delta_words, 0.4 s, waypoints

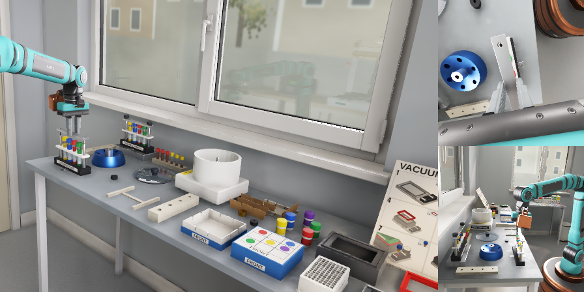R -546 377 1386, 0 100 0, -59 0 -81, 21. Camera 533, 3 26 97, 99 -10 0

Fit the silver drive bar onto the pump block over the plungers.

R down 2 tipaway 0 close 21
